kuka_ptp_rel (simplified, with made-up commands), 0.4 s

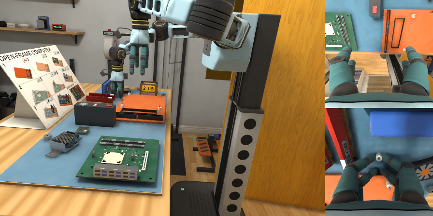R joints 88 14 -115 65 -80 66 -41, 549 -84 24, 0 -1 -100, 1 -100 1, 10, tips 19 -13 131, 19 13 132, -19 11 131, -19 -12 131. L joints 105 68 -91 122 102 -98 145, 394 250 243, 0 0 -100, 0 -100 0, 112, tips 19 66 131, 19 -66 131, -19 -66 131, -19 66 131. Torso joints 745. Base. Camera 294 1067 396, 1 -94 -35, -100 -3 6

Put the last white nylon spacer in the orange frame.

R: PTP_REL {A1 3.65, A2 2.71, A3 0.91, A4 5.37, A5 0.66, A6 1.87, A7 3.41}
R: GRIP(0.0)
R: SET_thumb({thumb_x 0.0, thumb_y 7.2, thumb_z -2.2})
R: SET_index({index_x 0.0, index_y -12.3, index_z -5.1})
R: SET_middle({middle_x 0.0, middle_y -12.1, middle_z -5.1})
R: SET_ring({ring_x 0.0, ring_y 11.5, ring_z -4.9})
L: PTP_REL {A1 0.04, A2 0.09, A3 0.03, A4 0.16, A5 0.03, A6 -0.01, A7 0.08}
